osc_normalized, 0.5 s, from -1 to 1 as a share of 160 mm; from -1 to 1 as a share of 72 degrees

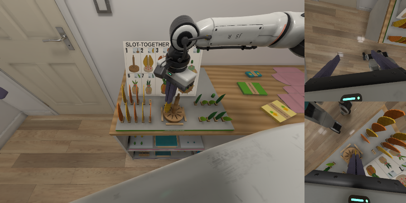R 397 -182 167, 1 0 -100, 92 40 1, 2. L 434 356 330, 0 0 -100, 0 -100 0, 128. Base. Head -18 52. Camera 141 -23 531, 58 -19 -79, -31 -95 0

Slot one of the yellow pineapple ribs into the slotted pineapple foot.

[-0.057, -0.028, -0.067, 0.002, 0.002, -0.056, 1.00, 0.000, 0.000, 0.000, 0.000, 0.000, 0.000, -1.00, 0.000, 0.000, 0.000, 0.000, 0.000]
